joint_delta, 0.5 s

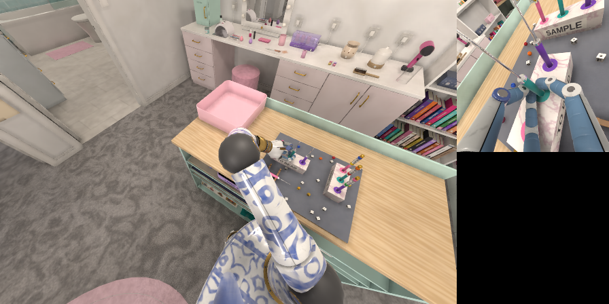R joints -71 57 -35 100 -43 51 -73, 528 156 74, 54 -71 -45, -61 4 -79, 4, tips 0 -7 147, 17 4 145, -6 0 146. Torso joints 503. Base. Camera -5 189 716, 47 31 -83, 55 -83 0

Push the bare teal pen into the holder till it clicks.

R499520503489497509497496t500515492i486498494m516495489 T498 B500500500
